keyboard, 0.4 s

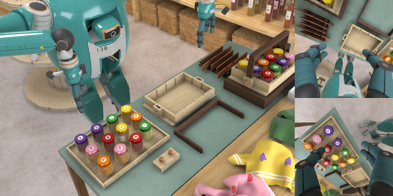R -297 717 860, 1 100 0, -20 0 98, 91, tips 0 -57 146, 12 51 147, -12 51 147. L 169 647 1105, 0 100 4, -44 3 -90, 91, tips 0 57 146, 12 -51 147, -12 -51 147. Base. Camera 1711, -5 65 76, 100 8 0

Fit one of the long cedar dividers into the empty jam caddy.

R> x27 thumb 0 10 0 index 0 -10 0 middle 0 -10 0 L> d22 f23 w42 i2 q14 x28 thumb 0 -10 0 index 0 14 0 middle 0 14 0
